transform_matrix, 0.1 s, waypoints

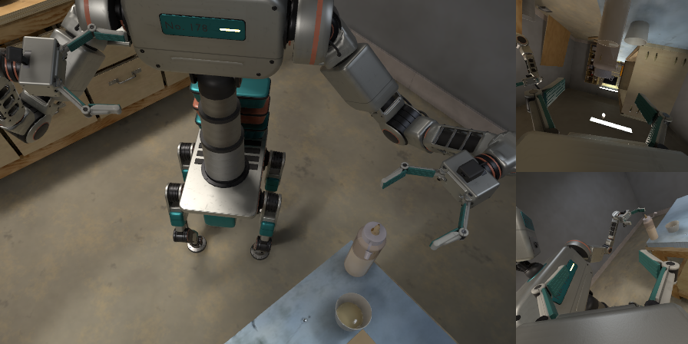R 368 -108 358, -20 97 -14, 90 12 -41, 144. L 534 482 201, 54 -82 -19, 84 55 0, 144. Camera 952 225 885, -58 -6 -81, -11 99 1
right matrix: 0.380 0.904 -0.195 0.368 0.210 0.122 0.970 -0.108 0.901 -0.409 -0.144 0.358; gripper: 0.144
left matrix: -0.106 0.836 0.539 0.534 0.156 0.549 -0.821 0.482 -0.982 -0.003 -0.189 0.201; gripper: 0.144

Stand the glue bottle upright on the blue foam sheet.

done
